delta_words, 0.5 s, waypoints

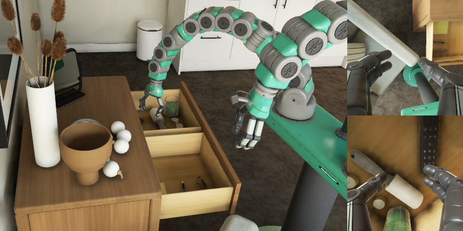R -25 1058 1679, -11 98 -13, -88 -4 48, 64, tips 0 -41 146, 12 40 147, -12 40 147. L 235 613 874, -24 97 1, -14 -4 99, 46, tips 0 32 145, 12 -31 146, -12 -31 147. Camera 1153, 5 54 84, 100 -9 0

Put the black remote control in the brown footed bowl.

R down 14 tipaway 0t500509500i500508500m500508500 L right 0 tipleft 1t500500500i500500500m500500500
